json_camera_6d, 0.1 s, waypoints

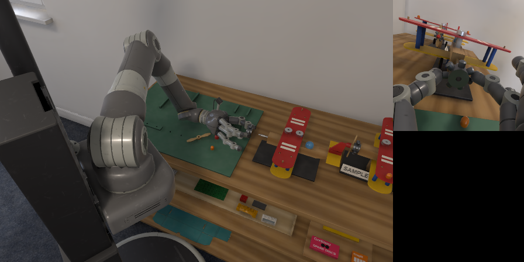R 201 -1 1164, 87 30 -39, -49 40 -77, 46, tips 0 -38 176, 30 94 176, 0 31 178, -30 94 176. Base. Camera 1636, -2 -74 -67
{"arm": {"position": [0.201, -0.001, 1.164], "rotation": [0.076, -0.863, -0.499, -0.490, 0.403, -0.773], "gripper": 0.046, "thumb": [0.000, -0.038, 0.176], "index": [0.030, 0.094, 0.176], "middle": [0.000, 0.031, 0.178], "ring": [-0.030, 0.094, 0.176]}, "base": [0.000, 0.000, 0.000]}

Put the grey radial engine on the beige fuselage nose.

{"arm": {"position": [0.220, 0.006, 1.156], "rotation": [0.090, -0.862, -0.499, -0.489, 0.398, -0.776], "gripper": 0.031, "thumb": [0.000, -0.026, 0.173], "index": [0.030, 0.094, 0.176], "middle": [0.000, 0.015, 0.173], "ring": [-0.030, 0.094, 0.176]}, "base": [0.000, 0.000, 0.000]}
